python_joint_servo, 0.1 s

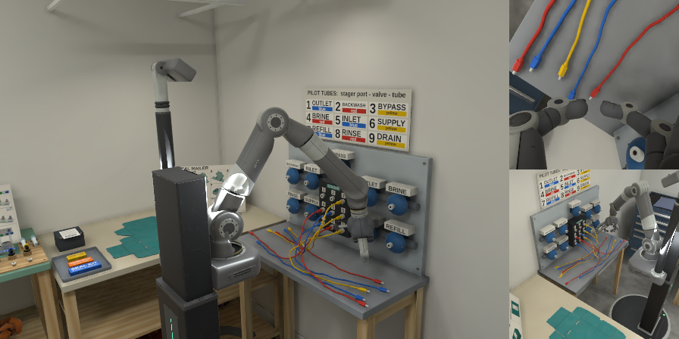R joints 13 24 -14 113 -1 40 -85, 543 -228 112, 14 -7 -99, 74 68 5, 15, tips 0 -21 158, 30 125 157, 0 18 160, -30 125 157. Torso joints 722. Base. Camera -611 -1155 810, 56 80 -23, 81 -58 -4
arm.servo_j([0.233, 0.427, -0.239, 1.971, -0.018, 0.698, -1.489])
arm.gripper.move(0.015)
arm.move_thumb(0.000, -0.021, 0.158)
arm.move_index(0.030, 0.125, 0.157)
arm.move_middle(0.000, 0.018, 0.160)
arm.move_ring(-0.030, 0.125, 0.157)
torso.move(0.722)
base.move(0.000, 0.000, 0.000)

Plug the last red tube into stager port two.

arm.servo_j([0.218, 0.460, -0.245, 1.961, -0.012, 0.685, -1.449])
arm.move_ring(-0.030, 0.124, 0.157)
